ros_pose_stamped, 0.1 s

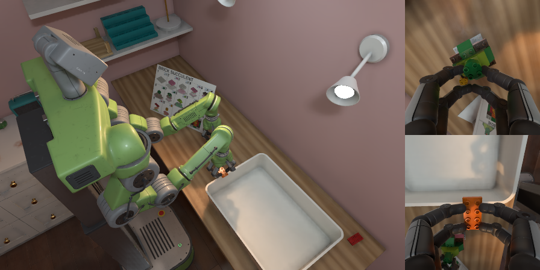R 431 -166 167, 0 0 -100, -100 1 0, 19, tips 18 -17 131, 18 18 131, -18 18 131, -18 -18 130. L 531 52 127, 1 -1 -100, -87 50 -1, 25, tips 18 20 146, 18 -20 145, -18 -6 141, -18 4 141. Base. Camera 45 -675 1195, 32 55 -77, 84 -55 -4
right_pose: {position: {x: 0.4306, y: -0.1662, z: 0.1667}, orientation: {x: -0.705, y: 0.710, z: 0.000, w: 0.003}}
right_gripper: {position: 0.0185}
right_thumb: {thumb_x: 0.0184, thumb_y: -0.0169, thumb_z: 0.1310}
right_index: {index_x: 0.0184, index_y: 0.0177, index_z: 0.1311}
right_middle: {middle_x: -0.0184, middle_y: 0.0176, middle_z: 0.1308}
right_ring: {ring_x: -0.0184, ring_y: -0.0177, ring_z: 0.1304}
left_pose: {position: {x: 0.5312, y: 0.0519, z: 0.1269}, orientation: {x: -0.501, y: 0.865, z: -0.007, w: 0.003}}
left_gripper: {position: 0.0247}
left_thumb: {thumb_x: 0.0181, thumb_y: 0.0204, thumb_z: 0.1462}
left_index: {index_x: 0.0184, index_y: -0.0203, index_z: 0.1452}
left_middle: {middle_x: -0.0184, middle_y: -0.0055, middle_z: 0.1410}
left_ring: {ring_x: -0.0184, ring_y: 0.0045, ring_z: 0.1412}
base: {forward: 0.0000, left: 0.0000, turn_left: 0.000}

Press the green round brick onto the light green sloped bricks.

right_pose: {position: {x: 0.4302, y: -0.1661, z: 0.1669}, orientation: {x: -0.705, y: 0.710, z: 0.000, w: 0.003}}
right_gripper: {position: 0.0038}
right_thumb: {thumb_x: 0.0184, thumb_y: -0.0140, thumb_z: 0.1296}
right_index: {index_x: 0.0184, index_y: 0.0127, index_z: 0.1285}
right_middle: {middle_x: -0.0184, middle_y: 0.0114, middle_z: 0.1277}
right_ring: {ring_x: -0.0184, ring_y: -0.0109, ring_z: 0.1268}
left_pose: {position: {x: 0.5306, y: 0.0517, z: 0.1265}, orientation: {x: -0.501, y: 0.866, z: -0.006, w: 0.004}}
left_gripper: {position: 0.0096}
left_thumb: {thumb_x: 0.0181, thumb_y: 0.0054, thumb_z: 0.1402}
left_index: {index_x: 0.0184, index_y: 0.0007, index_z: 0.1373}
left_middle: {middle_x: -0.0184, middle_y: 0.0065, middle_z: 0.1350}
left_ring: {ring_x: -0.0184, ring_y: -0.0065, ring_z: 0.1352}
